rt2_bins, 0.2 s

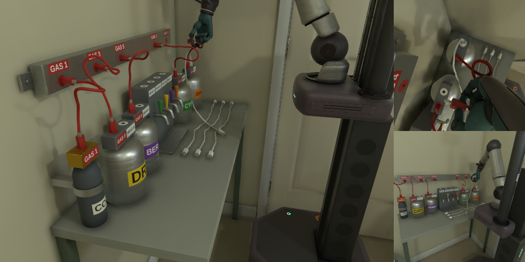R 582 -154 331, 34 72 -61, -6 -63 -78, 1, tips 18 37 105, 18 61 106, 6 45 63, -10 43 56, -22 42 51. Base. Camera 250 1084 508, 22 -88 -41, -97 -24 0

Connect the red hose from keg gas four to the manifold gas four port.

0 140 128 128 127 130 128 255 128 128 128 128 128 128 128 128 128 128 128 128 128 128 128 128 128 128
